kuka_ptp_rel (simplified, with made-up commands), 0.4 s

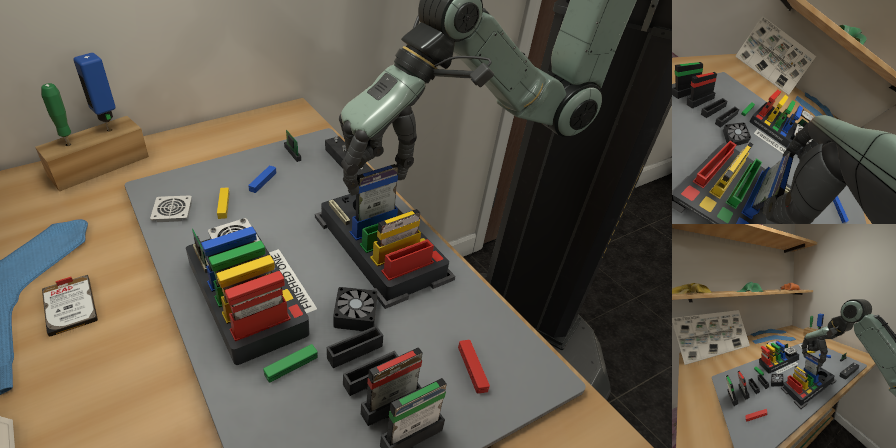R joints 26 -2 135 4 -96 0, 477 -153 153, 2 4 -100, 92 -39 0, 42, tips 19 14 149, 20 97 150, 8 53 76, -13 51 68. Torso joints 721. Base. Camera 1049 238 649, -58 -48 -65, -64 77 0

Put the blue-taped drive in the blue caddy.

PTP_REL {A1 -1.00, A2 -2.84, A3 -3.45, A4 -1.27, A5 6.26, A6 -0.03}
GRIP(27.2)
SET_middle({middle_x 0.0, middle_y 1.0, middle_z -0.8})
SET_ring({ring_x 0.0, ring_y 1.3, ring_z -1.3})
